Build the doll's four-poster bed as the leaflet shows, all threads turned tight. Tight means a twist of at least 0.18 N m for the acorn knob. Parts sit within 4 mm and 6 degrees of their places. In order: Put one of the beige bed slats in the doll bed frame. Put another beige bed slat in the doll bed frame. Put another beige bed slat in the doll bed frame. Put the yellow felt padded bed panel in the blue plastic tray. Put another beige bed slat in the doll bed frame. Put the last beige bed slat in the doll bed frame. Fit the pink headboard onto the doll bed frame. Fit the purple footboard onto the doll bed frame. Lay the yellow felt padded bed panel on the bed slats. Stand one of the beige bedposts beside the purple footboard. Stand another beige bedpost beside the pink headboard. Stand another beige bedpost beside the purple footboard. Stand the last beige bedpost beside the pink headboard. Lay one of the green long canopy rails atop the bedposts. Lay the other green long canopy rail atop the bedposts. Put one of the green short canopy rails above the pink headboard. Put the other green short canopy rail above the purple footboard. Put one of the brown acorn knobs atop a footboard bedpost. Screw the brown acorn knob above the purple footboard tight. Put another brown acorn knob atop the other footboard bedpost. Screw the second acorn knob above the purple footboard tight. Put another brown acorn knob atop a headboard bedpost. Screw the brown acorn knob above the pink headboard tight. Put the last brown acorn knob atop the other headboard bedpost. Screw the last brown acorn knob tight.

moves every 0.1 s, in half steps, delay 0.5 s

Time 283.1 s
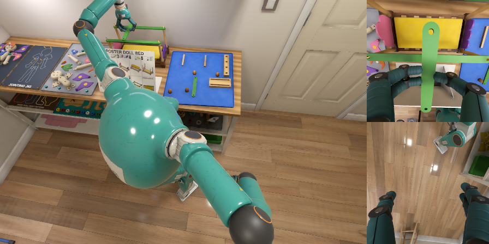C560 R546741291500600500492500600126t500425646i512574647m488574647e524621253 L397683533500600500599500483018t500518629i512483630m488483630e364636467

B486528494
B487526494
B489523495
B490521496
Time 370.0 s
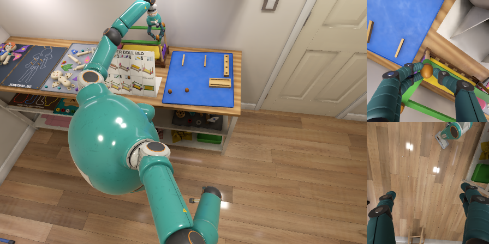C560 R517741277500600500497500600126t500425646i512574647m488574647e495621239 L446693526500600500406500465016t500517645i512484646m488483646e397655475

L500500500
hold
hold
hold
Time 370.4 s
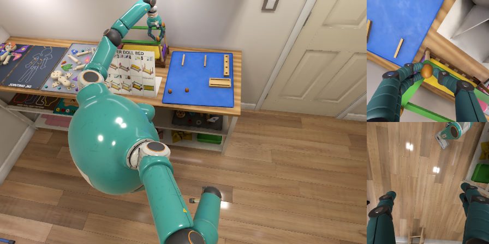C560 R517741277500600500497500600126t500425646i512574647m488574647e495621239 L446695526500600500406500465016t500517645i512484646m488483646e396656475

hold
hold
L500500500502522499500
L500500500502548499500t500483493i500512496m500515494
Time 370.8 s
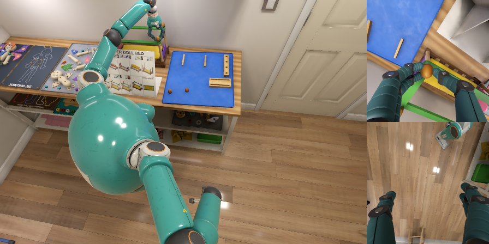C560 R517741277500600500497500600126t500425646i512574647m488574647e495621239 L446695526500600500406500465016t500517645i512484646m488483646e396656475

L499500502501578502500t500486494i500510497m500513495
L499502502501600502500t500488495i500509498m500511496
L501502502500610500500t500489496i500508498m500510496
L499502502500614500500t500490496
L501502502502614499500i500507498m500509497
L501502502502614501500t500491497
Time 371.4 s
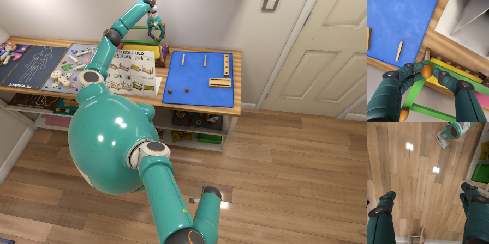C560 R517741277500600500497500600126t500425646i512574647m488574647e495621239 L446695526500600500401500489017t500517645i512483646m488483646e396656475

L501502502502614501500m500508497
L503502503501614502500
L502502501501614502500
L502502501500614500500i500506498
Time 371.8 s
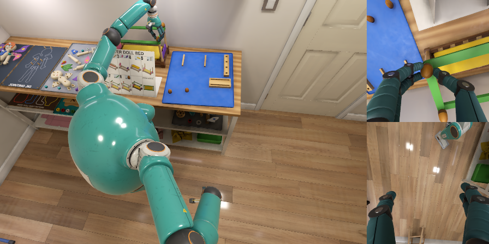C560 R517741277500600500497500600126t500425646i512574647m488574647e495621239 L446695527500600500424500565017t500518645i512483647m488483646e395654475

L502502501502614499500
L502502499502614499500
L502502499500614500500
L502502499501614502500
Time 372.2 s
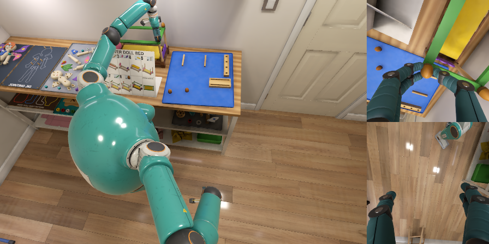C560 R517741277500600500497500600126t500425646i512574647m488574647e495621239 L447695527500600500499500600018t500518645i512483647m488483646e396653475

L502502499502614501500
L501502498502614499500
L501502498500614500500
L499502498500614500500
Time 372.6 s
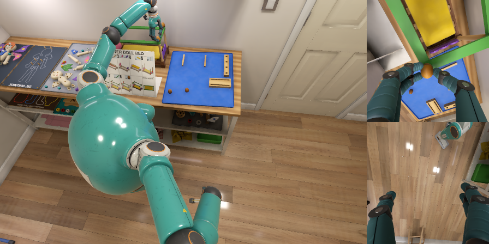C560 R517741277500600500497500600126t500425646i512574647m488574647e495621239 L447695527500600500574500567018t500518645i512483646m488483646e396652475

L499502498500614500500
L499502498501614502500
L499502498502614501500
L499502498500614500500
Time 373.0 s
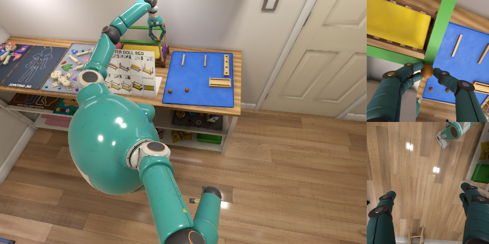C560 R517741277500600500497500600126t500425646i512574647m488574647e495621239 L447695527500600501599500488018t500518645i512483646m488483646e396652475

L498502499500614500500
L498502501500614500500
L498502501500614500500
L498502501500606500500
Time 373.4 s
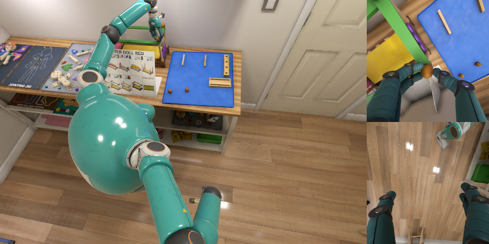C560 R517741277500600500497500600126t500425646i512574647m488574647e495621239 L447695526500600500557501418018t500518645i512483647m488483646e395651475

L498502501502566499500
L500502500502524499500
hold
hold
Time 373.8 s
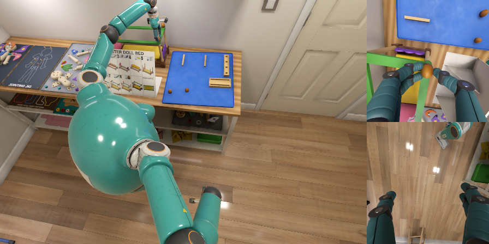C560 R517741277500600500497500600126t500425646i512574647m488574647e495621239 L447695526500600500476500403018t500518645i512483647m488483646e394651475

L500502500500494500500t500495498i500504499m500504499
L500502500500482500500t500499500i500501500m500501500
L501502502498446501500t500502500i500498500m500499500
L502502501498408501500t500503500i500497500m500497500
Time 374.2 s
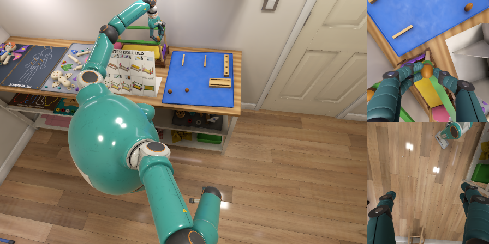C560 R517741277500600500497500600126t500425646i512574647m488574647e495621239 L447695526500600501439501420018t500518645i512483647m488483646e394650475

L502502501500390500500t500504500i500495500m500496500
L502500499500386500500t500503500e502510499
L502498499499388498500t500503500i500497500
L502500501499388498500i500498500
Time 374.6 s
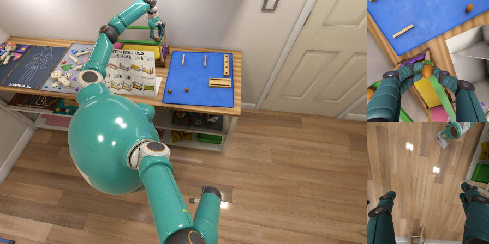C560 R517741277500600500497500600126t500425646i512574647m488574647e495621239 L447695526500600501448501415019t500519646i512483647m488482647e394650475

L501500504500388500500m500499500
L501502502498388501500
L501500502498388499500
L499500502499388498500
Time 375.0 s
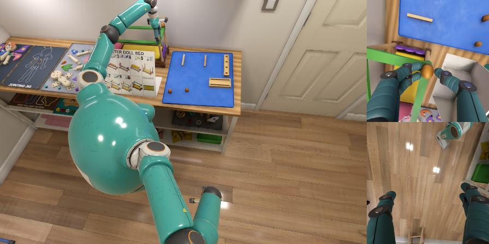C560 R517741277500600500497500600126t500425646i512574647m488574647e495621239 L447695526500600500535500406028t500523646i512478647m488478647e395652475

L499502502500388500500
L499502502498390501500
L500500500498390501500
L500500500500388500500
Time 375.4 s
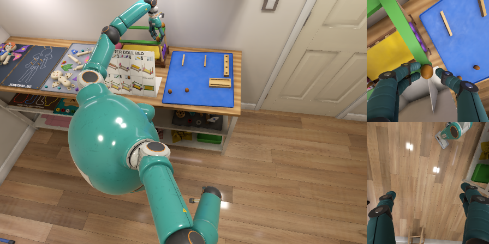C560 R517741277500600500497500600126t500425646i512574647m488574647e495621239 L447695527500600500589500454030t500524646i512477647m488477647e396652475

L498500501500388500500
L496500501499388498500
L498500501499388498500
L498502501498388501500
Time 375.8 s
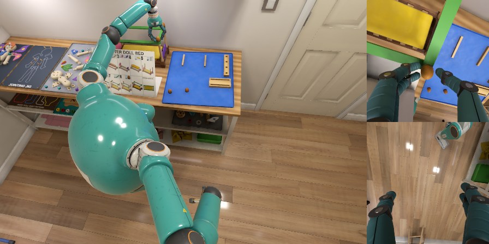C560 R517741277500600500497500600126t500425646i512574647m488574647e495621239 L447695527500600500594500534030t500524646i512477647m488477647e396652475

L500500500498388501500
L499500498500388500500
L499500498500388500500e498512499
L498502499499388498500
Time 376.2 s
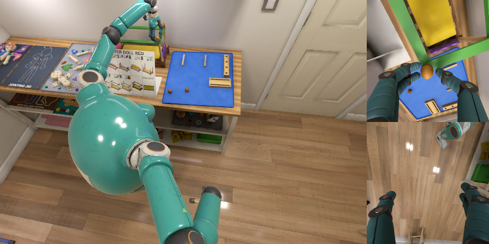C560 R517741277500600500497500600126t500425646i512574647m488574647e495621239 L446695527500600501528499596030t500524646i512477647m488477647e395653475

L499502498498388499500
L498498499498388499500
L501500498500388500500
L499500498500388500500
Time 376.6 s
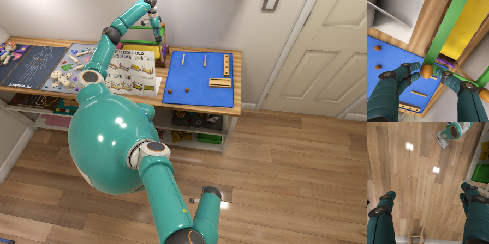C560 R517741277500600500497500600126t500425646i512574647m488574647e495621239 L446695527500600501447499585030t500524646i512477647m488477647e396654475

L501500498498390499500
L500500500498396499500
L500502500500434500500
hold
